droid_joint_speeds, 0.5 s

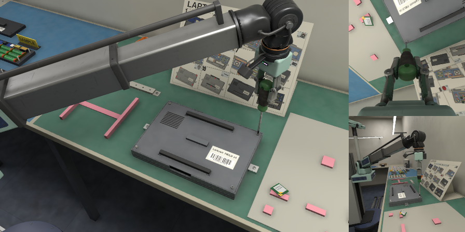R joints 53 102 238 238 0 -102 -30, 597 -737 205, 0 0 -100, 40 92 0, 31. Torso joints 577. Base. Camera -59 -847 820, 58 35 -74, 46 -88 -6

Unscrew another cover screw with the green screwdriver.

[0.01, 0.00, 0.003, 0.003, 0.00, -0.01, 2.23, 0.77, 0.000, 0.000, 0.000, 0.000]
